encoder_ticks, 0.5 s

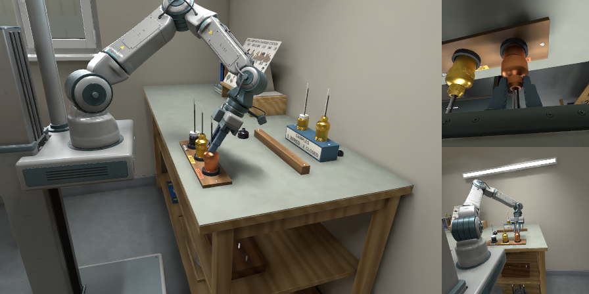R joints -23 50 -61 109 28 74 -48, 401 -159 98, -50 5 -87, -8 -100 -1, 24. Torso joints 551. Base. Camera 215 -931 432, 25 89 -39, 97 -26 2
1788,2620,1356,3289,2368,2890,1499,24,551,0,0,2048

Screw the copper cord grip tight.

1914,2650,1298,3351,2676,3038,1947,13,552,0,0,2048
